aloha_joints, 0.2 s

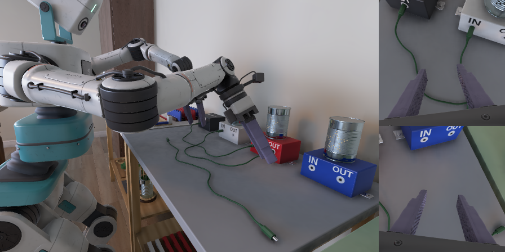R joints 81 47 -72 89 -130 95 -125, 616 -376 85, 41 -37 -83, -38 -90 21, 56. L joints 114 0 -116 75 -85 81 -70, 562 34 85, 35 27 -90, 63 -78 1, 56. Torso joints 252. Base. Camera 261 -803 295, 29 92 -25, 95 -30 2
[1.987, -0.006, -2.022, 1.318, -1.481, 1.413, -1.215, 0.43, 1.411, 0.829, -1.261, 1.557, -2.263, 1.653, -2.179, 0.43, 0.252, 0.000, 0.000, 0.000]

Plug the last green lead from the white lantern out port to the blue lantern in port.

[2.005, -0.029, -2.016, 1.366, -1.432, 1.485, -1.017, 0.43, 1.383, 0.929, -1.236, 1.625, -2.251, 1.685, -2.053, 0.43, 0.252, 0.000, 0.000, 0.000]
